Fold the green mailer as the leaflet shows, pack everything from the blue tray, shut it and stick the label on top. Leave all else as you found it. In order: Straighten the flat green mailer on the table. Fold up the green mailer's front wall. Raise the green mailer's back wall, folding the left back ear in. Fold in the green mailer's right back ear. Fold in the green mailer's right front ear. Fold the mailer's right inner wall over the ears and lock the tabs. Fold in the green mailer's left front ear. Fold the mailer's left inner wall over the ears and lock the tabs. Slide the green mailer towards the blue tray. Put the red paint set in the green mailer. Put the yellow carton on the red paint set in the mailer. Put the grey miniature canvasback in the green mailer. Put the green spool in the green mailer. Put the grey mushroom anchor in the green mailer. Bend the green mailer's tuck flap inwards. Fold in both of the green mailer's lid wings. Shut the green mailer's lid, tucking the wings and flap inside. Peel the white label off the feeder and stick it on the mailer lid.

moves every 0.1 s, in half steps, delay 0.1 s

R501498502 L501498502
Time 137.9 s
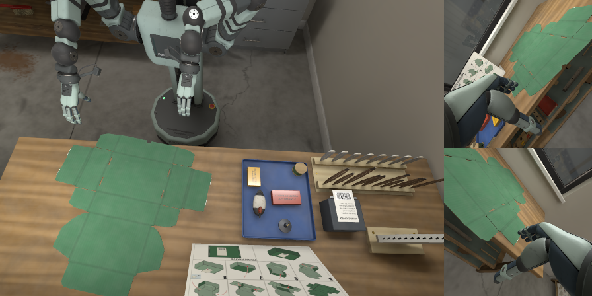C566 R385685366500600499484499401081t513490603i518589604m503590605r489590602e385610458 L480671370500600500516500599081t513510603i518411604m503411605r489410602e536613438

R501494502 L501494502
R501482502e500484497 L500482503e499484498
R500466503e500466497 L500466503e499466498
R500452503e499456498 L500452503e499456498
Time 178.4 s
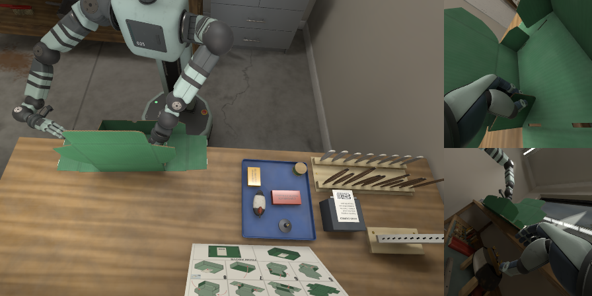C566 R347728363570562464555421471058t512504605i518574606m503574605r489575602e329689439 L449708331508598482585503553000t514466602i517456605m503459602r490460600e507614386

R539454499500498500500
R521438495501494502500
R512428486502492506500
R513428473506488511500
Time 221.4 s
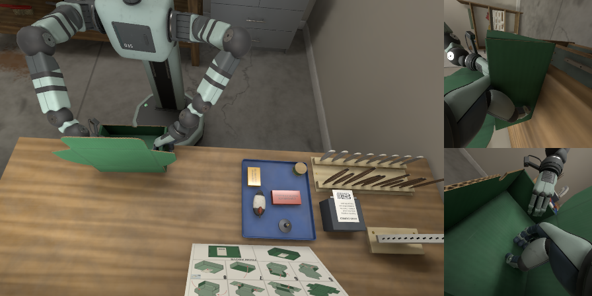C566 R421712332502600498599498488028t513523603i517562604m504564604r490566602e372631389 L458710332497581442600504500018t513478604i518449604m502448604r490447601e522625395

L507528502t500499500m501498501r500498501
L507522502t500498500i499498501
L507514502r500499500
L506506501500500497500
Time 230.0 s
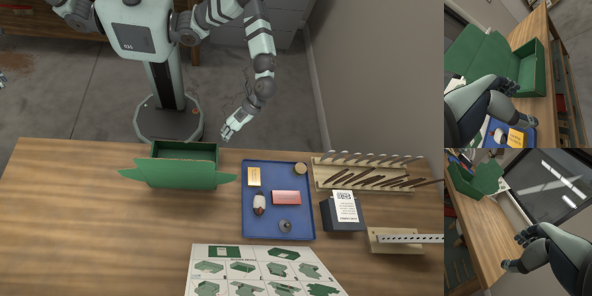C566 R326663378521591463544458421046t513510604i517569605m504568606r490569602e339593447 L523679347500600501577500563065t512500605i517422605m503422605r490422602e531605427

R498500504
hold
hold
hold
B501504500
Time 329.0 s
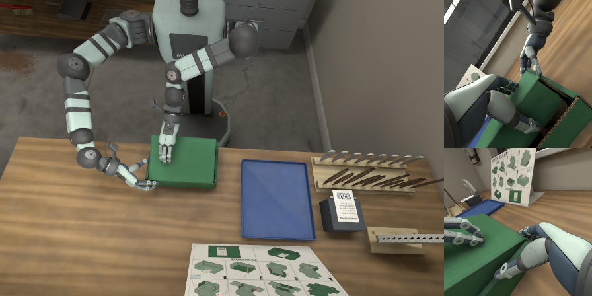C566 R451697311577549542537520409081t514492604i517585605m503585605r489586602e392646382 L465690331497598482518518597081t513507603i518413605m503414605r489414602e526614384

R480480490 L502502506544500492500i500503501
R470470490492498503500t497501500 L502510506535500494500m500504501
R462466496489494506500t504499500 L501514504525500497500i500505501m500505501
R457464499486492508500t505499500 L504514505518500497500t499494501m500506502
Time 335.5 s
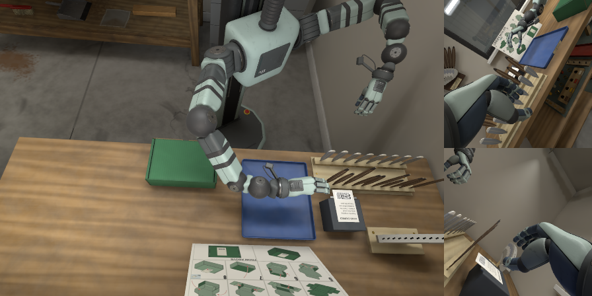C566 R591674293584555498555416499035t512515604i517563606m503563605r490564602e494642334 L643670370495599487533514593031t512482604i518439605m503439605r490438602e668628466

hold
hold
hold
hold
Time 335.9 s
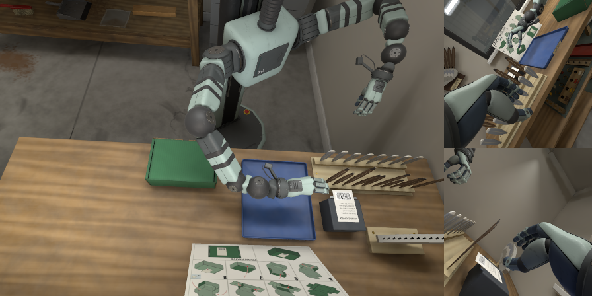C566 R591674293584555498555416499035t512515604i517563606m503563605r490564602e494642334 L643670370495599487533514593031t512482604i518439605m503439605r490438602e668628466

hold
hold
R520530503
R538560504
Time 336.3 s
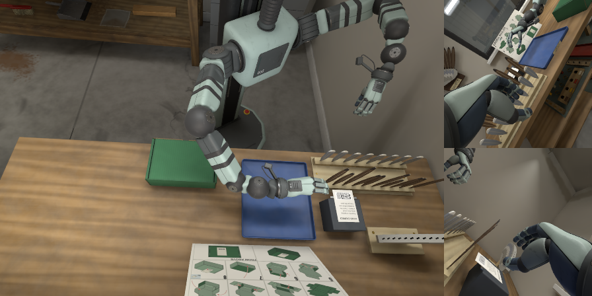C566 R591674293584555498555416499035t512515604i517563606m503563605r490564602e494642334 L643670370495599487533513593031t512482604i518439605m503439605r490438602e668628466

R548574504500498500500
R548570504
R548558504
R547544503499500498500
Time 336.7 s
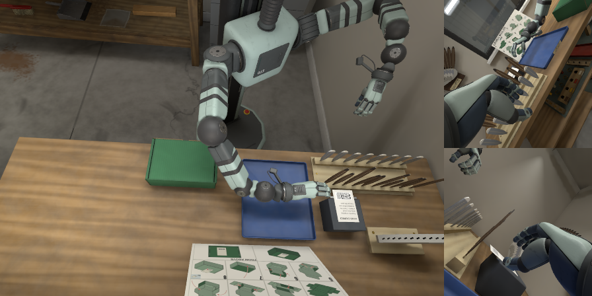C566 R601688294584555499555416499035t512515604i517563606m503563605r490564602e505653331 L643670370495599487533513593031t512482604i518439605m503439605r490438602e668628466

R547528503
R547516503
R544506502
R541502502
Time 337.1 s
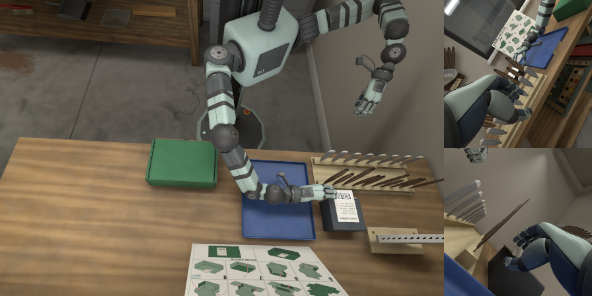C566 R611696294584554499554416500035t512515604i517563606m503563605r490564602e515662331 L643670370495599487533513593031t512482604i518439605m503439605r490438602e668628466

R540500500
R538500502
R524498502
hold
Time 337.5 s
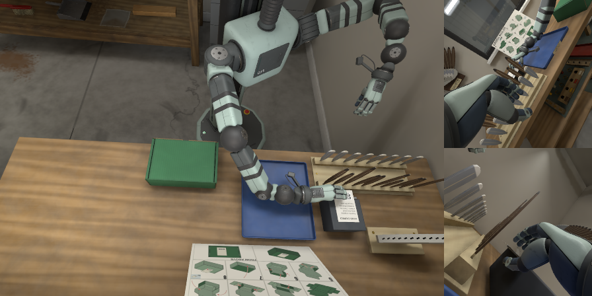C566 R621696294584554499554416500035t512515604i517563606m503563605r490564602e523666333 L643670370495599487533514593031t512482604i518439605m503439605r490438602e668628466

hold
hold
hold
hold
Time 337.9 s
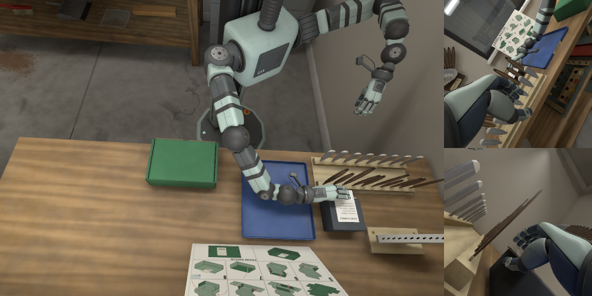C566 R622696294584554499554416500035t512515604i517563606m503563605r490564602e524666333 L643670370495599487533514593031t512482604i518439605m503439605r490438602e668628466

R497498500 L497500500
hold
R496498501
R497498502
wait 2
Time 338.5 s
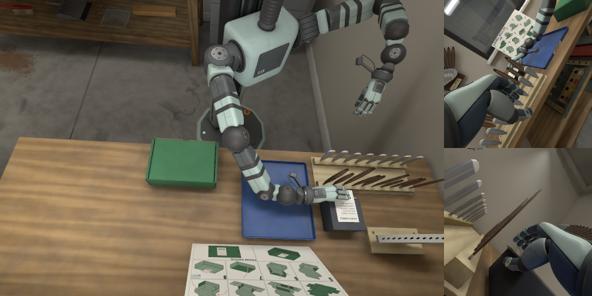C566 R621696293584554499554416500035t512515604i517563606m503563605r490564602e524667333 L643670370495599487533514593031t512482604i518439605m503439605r490438602e668628466

Rt500503500i500496500m500497500r500497500
R498498504t500505500i500494500m500495500r500495500
R496500505i500494500m500495500r500495500
Rt500504500i500494500m500495500r500495500
R498498504t500504500i500494500m500495500r500495500
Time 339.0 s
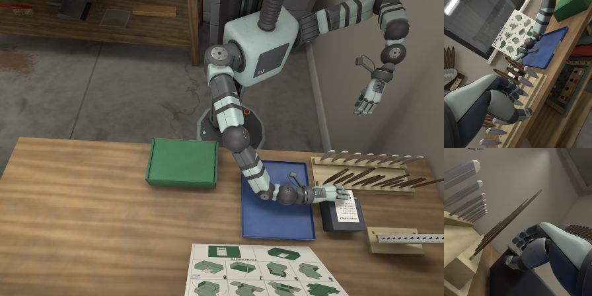C566 R621697294584554499554416500027t512519604i517558606m503559605r490560602e524666333 L643670370495599487533514593031t512482604i518439605m503439605r490438602e668628466

Rt500504500i500494500m500495500r500495500
Rt500504500i500493500m500495500r500495500
Rt500504500i500493500m500495500r500495500
Rt500504500i500493500m500495500r500495500
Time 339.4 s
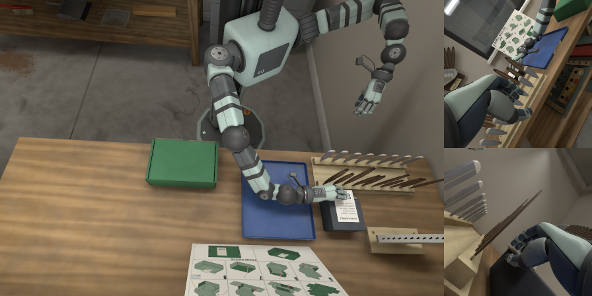C566 R621697294584554499554416500017t512523604i517551606m503553605r490554602e524666333 L643670370495599487533514593031t512482604i518439605m503439605r490438602e668628466

Rt500505500i500493499m500495500r500495500
Rt500505500i500497499m500495500r500495500
Rt500505500i500499499m500495500r500495500
Rt500505500m500495500r500495500
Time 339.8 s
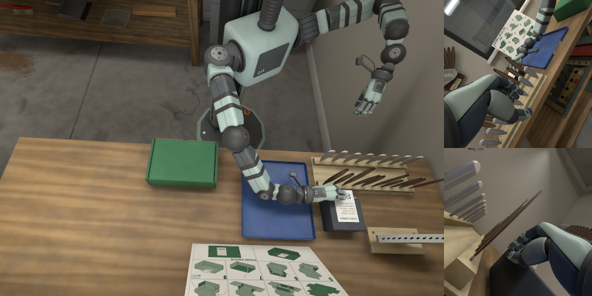C566 R621696294584554499554416500006t513528605i517546606m503547605r490548602e524666333 L643670370495599487533514593031t512482604i518439605m503439605r490438602e668628466

Rt500505500m500499500r500496500
Rt500505500m500500499
Rt500502500i500499500m500497499r500499499
Rt501505498i500496499m500495498r500497499
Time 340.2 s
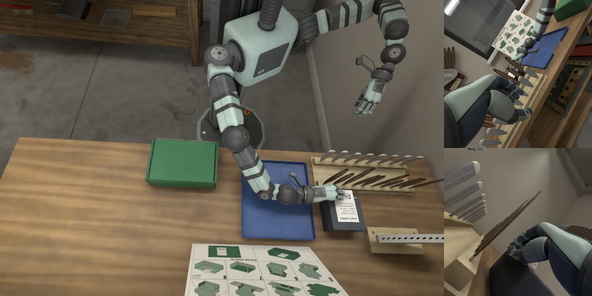C566 R621696294584554499554416500000t513533605i517546605m503546606r489545603e524666333 L643670370495599487533514593031t512482604i518439605m503439605r490438602e668628466

Rt501508496i500493498m500494498
Rt501510495i500493497r501497499
R497494502t501510496m501494497r501496498
R496484501m501494498
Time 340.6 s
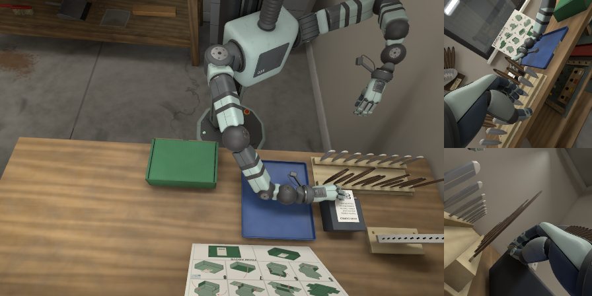C566 R622696294584554499554416500000t513534604i518544605m503545606r489544603e524666333 L643670370495599487533514593031t512482604i518439605m503439605r490438602e668628466

R496472501
R496462501i499494498m500496499r500499499
R494458502
R496454501
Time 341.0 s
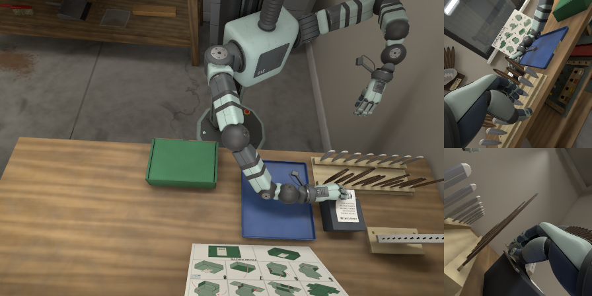C566 R622691294584554499554416500000t513535604i518544605m504543606r490542601e523662332 L643671370495599487533513593031t512482604i518439605m503439605r490438602e668628466

R499454498
R499458498
R498472501
hold
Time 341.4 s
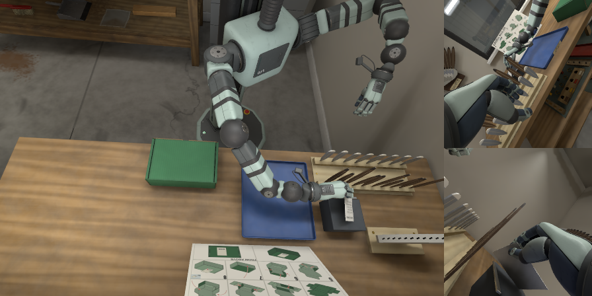C566 R621682293584554499554416500000t513535604i518544605m503543606r490542601e521655332 L643670370495599487533514593031t512482604i518439605m503439605r490438602e668628466

hold
hold
R493468500
R484440499
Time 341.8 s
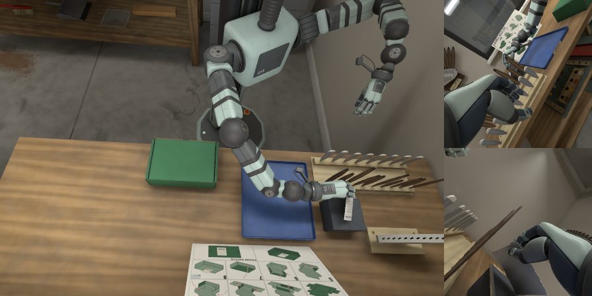C566 R621681293584554499554416500000t513535604i518544605m503543606r490542601e521654332 L643670370495599487533514593031t512482604i518439605m503439605r490438602e668628466

R471434501
R460444502
R444456502e447468502
R428470501
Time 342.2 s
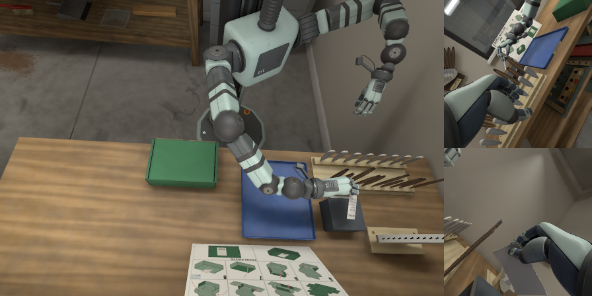C566 R616669293584554499554416500000t513535604i518544605m503543606r490542601e514644332 L643670370495599487533514593031t512482604i518439605m503439605r490438602e668628466

R420474502
R425476503
R455484503
R485494503
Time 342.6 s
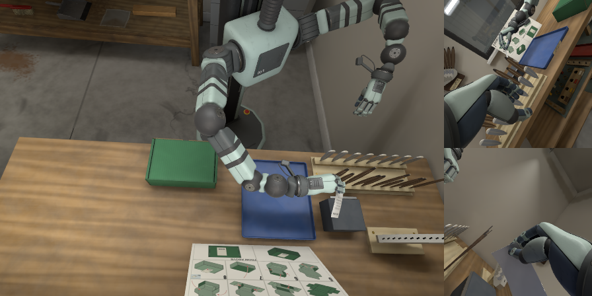C566 R600663293584554498554416500000t513535604i518544605m503543606r490542601e500638334 L643670370495599487533513593031t512482604i518439605m503439605r490438602e668628466

hold
hold
hold
hold
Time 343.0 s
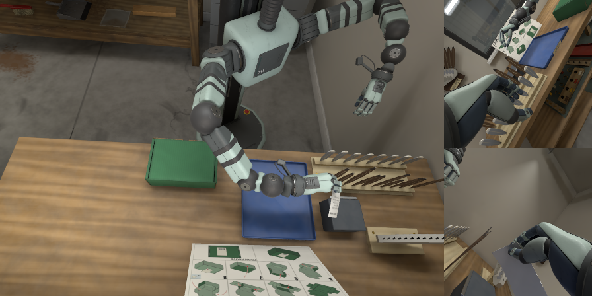C566 R599662293584554499554416500000t513535604i518544605m503543606r490542601e499637334 L643671370495599487533513593031t512482604i518439605m503439605r490438602e668628466

hold
Rt500509497i499493497m500497498
L498498501
hold
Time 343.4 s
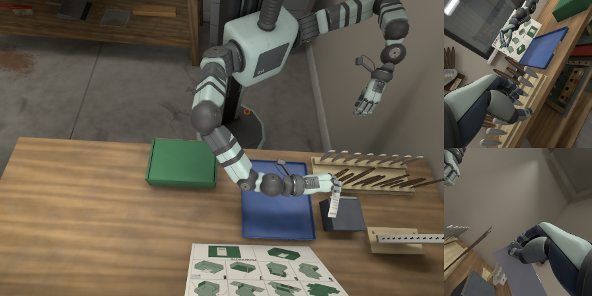C566 R599662293584554499554416500000t513535604i518544605m503543606r490542601e499637334 L643670370495599487533513593031t512482604i518439605m503439605r490438602e668628466

hold
B499497497
B495490487
B489480474
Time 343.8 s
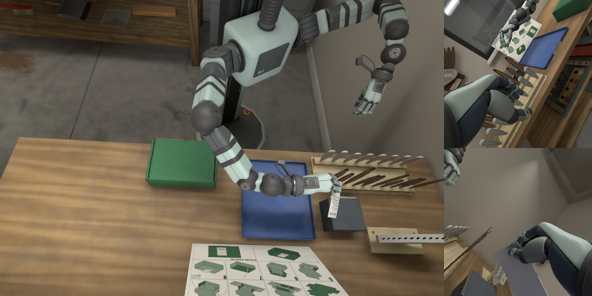C566 R599662293584554499554416500000t512535604i517544605m503543605r490542601e498637334 L643670370495599487533514593031t512482604i518439605m503439605r490438602e668627465

L488496501 B483469460
B477460448
B472453439
B469448432
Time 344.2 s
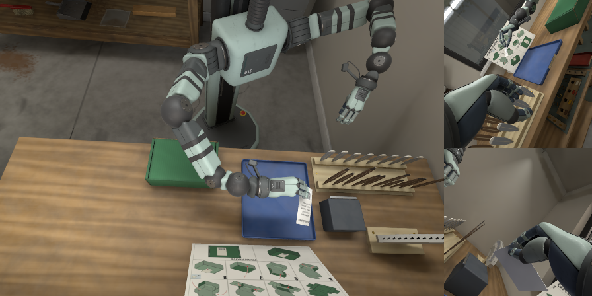C566 R567662288583555489554416493000t512535604i517544605m503543605r490542601e471637340 L619670359494599488544514589031t512482604i518439605m503439605r490438602e655627452

L501498504 B468445428
B467445427
B468446428
B470450433
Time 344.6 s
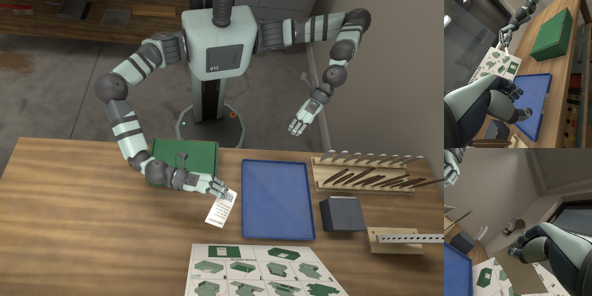C566 R505662288579554472551416482000t512535604i517544605m503543605r490542601e424637359 L572670347492599490562513578031t512482604i518439605m503439605r490438602e627628430

B474455441
B478462450
B483471462
B490482475
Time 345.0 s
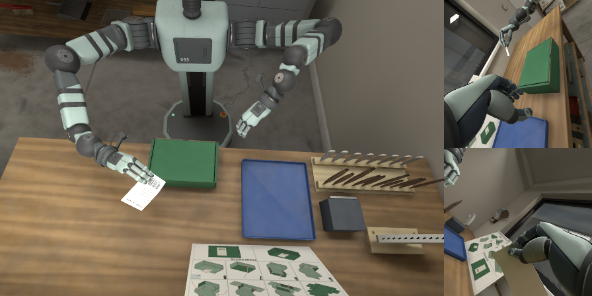C566 R453662299573554458547416473000t512535604i517544605m503543605r490542601e387637384 L529670345490599491575513565031t512482604i518439605m503439605r490438602e599628416

B496492489
hold
hold
hold
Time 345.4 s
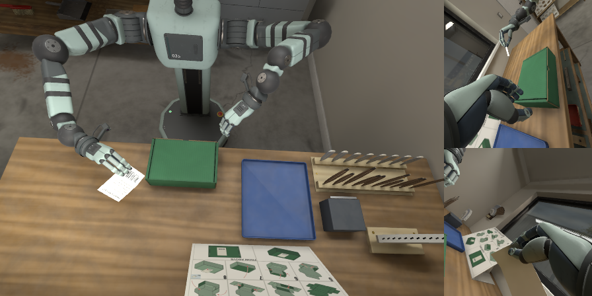C566 R442662303571554455546416471000t512535604i517544605m503543605r490542601e379637390 L520670345489599492578513562031t512482604i518439605m503439605r490438602e592628413

hold
hold
hold
hold
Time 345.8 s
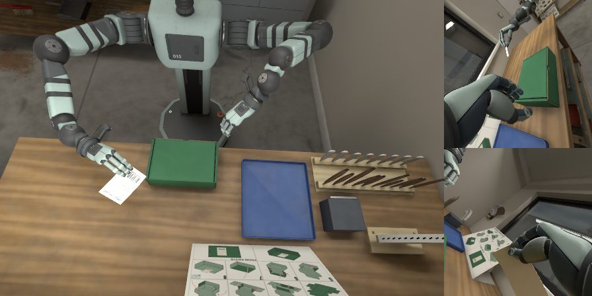C566 R442662303571554455546416471000t512535604i517544605m503543605r490542601e379637391 L520670345489599492578513562031t512482604i518439605m503439605r490438602e592627413

hold
hold
R531504529497488500500 L494506482502508496500
R562510554496474501500 L490514460502516493500
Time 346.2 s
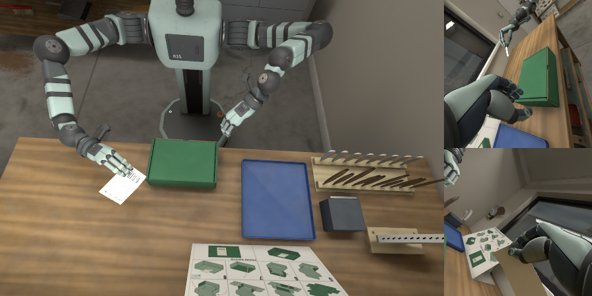C566 R442662303571554455546416471000t512535604i517544605m503543605r490542601e379637391 L520670345489599492578513562031t512482604i518439605m503439605r490438602e592628413

R577514560496468501500 L489518448504518492500
R578514562496468501500 L489518448504518492500
R576516563496468501500 L489516451504520492500
R575518564496470498500 L490514453502520493500
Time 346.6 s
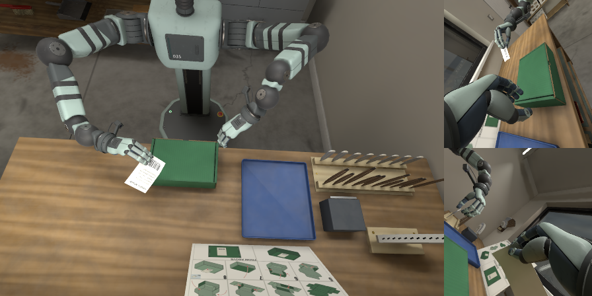C566 R457665315578554469551416484000t512535604i517544605m503543605r490542601e382637388 L518674335494600496585507552031t512482604i518439605m503439605r490438602e584624404

R573524563496470498500 L490516453504518495500
R569528556496472501500t500509497i500493497m500498499r500501500 L490516456504516495500
R545538544496480501500 L493510470502512493500
R518544531500490500500 L496504488
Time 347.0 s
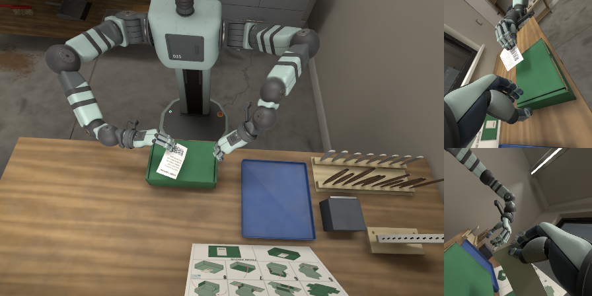C566 R473671328584553485553415498000t512535604i517544605m503543605r489542601e389639383 L516678324498600500592502539031t512482604i518439605m503439605r490438602e573622393

R498544521 L496500498
R489542516503498500500
R484540512504498502500 L501498502500500500500
R482536509505500504500
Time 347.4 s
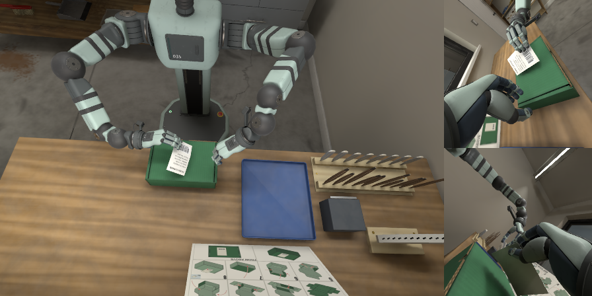C566 R475680333584553489553415500000t512535604i517544605m503543606r489543601e390644381 L515678322500600500593500537031t512482604i518439605m503439605r490438602e571621391

R483528507505500504500
R483524507506500501500
R482522506506500501500
R484520505504500502500
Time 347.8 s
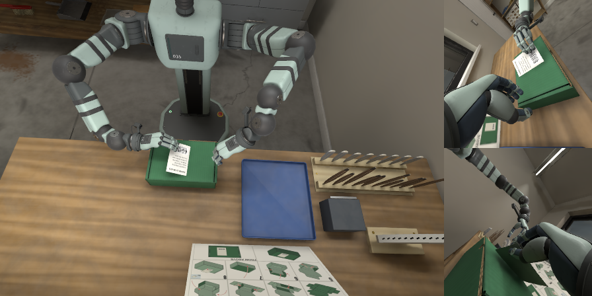C566 R471688334583555492555416497000t512535604i517544605m503543606r489543601e389648381 L516678322500600500593500537031t512482604i518439605m503439605r490438602e571621391

R491510504
hold
hold
R500498503
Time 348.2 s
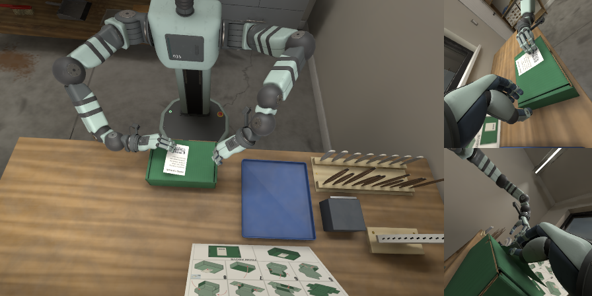C566 R469690335583556493556417496000t512535604i517544605m503543606r489543601e388649382 L515678322500600500593500537031t512482604i518439605m503439605r490438602e571621391

hold
hold
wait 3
L466502498503508498500
R501500504500498500500 L432506493506518495500
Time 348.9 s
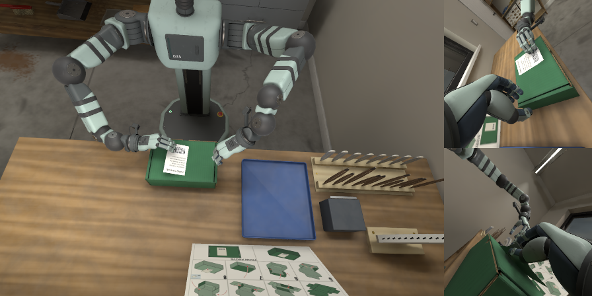C566 R469690335583556493556417496000t512535604i517544605m503543606r489543601e388649382 L516678322500600500593500537031t512482604i518439605m503439605r490438602e571621391

R500500503500496500500 L416508490508520494500
L415506493508520494500
R502498503500498500500 L419504495506520495500
R504498505500496500500 L421504494506520495500
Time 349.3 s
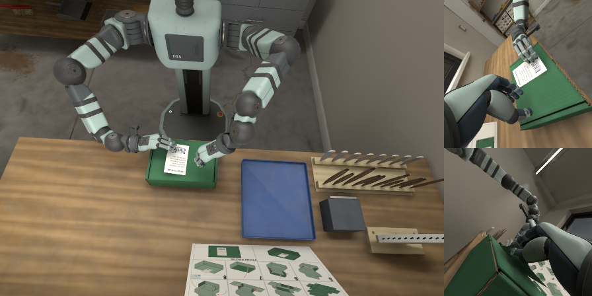C566 R469691335583556494556417497000t512535604i517544605m503543606r489543601e388650381 L502680320504600505597495525031t512482604i518439605m503439605r490439602e555620383

R502498503500496500500 L421506494506520495500
R502500503500496500500 L424512494508520494500
L445528496505514496500
L470546500502508499500
